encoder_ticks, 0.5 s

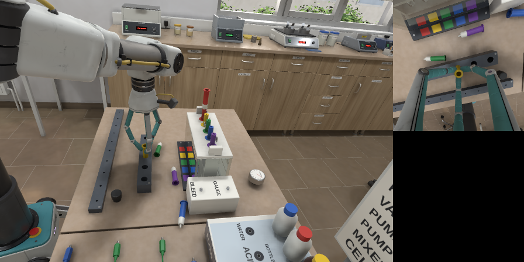R joints 72 47 -93 88 -103 74 12, 520 -209 68, 0 0 -100, -86 -51 0, 11, tips 0 -12 198, 10 6 199, -10 6 199. Torso joints 470. Base. Camera 409 -776 526, 37 75 -55, 92 -38 10
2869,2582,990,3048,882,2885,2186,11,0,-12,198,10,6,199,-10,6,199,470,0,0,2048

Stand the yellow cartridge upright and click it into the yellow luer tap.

2889,2592,999,3068,893,2911,2191,0,0,-3,195,-3,-2,194,3,-2,194,470,0,0,2048
